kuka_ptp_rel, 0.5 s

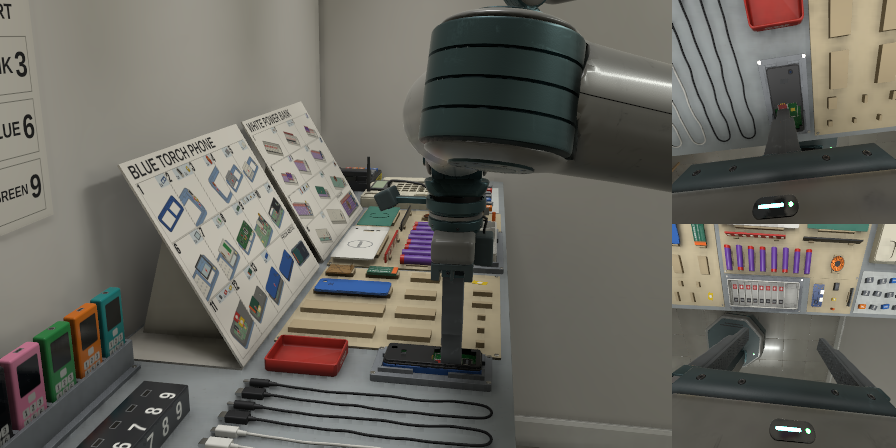R joints -10 126 18 114 125 -81 30, 451 -434 234, 0 0 -100, 0 -100 0, 128. L joints 108 41 -112 127 -85 74 -91, 478 180 26, 0 0 -100, 11 -99 0, 0. Torso joints 617. Base. Camera 358 997 412, 30 -92 -26, -95 -31 -1

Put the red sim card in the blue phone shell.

R: PTP_REL {A1 -0.07, A2 0.05, A3 0.03, A4 -0.03, A5 0.02, A6 0.02, A7 0.00}
L: PTP_REL {A1 -0.07, A2 0.20, A3 0.03, A4 -0.29, A5 0.03, A6 0.09, A7 -0.47}
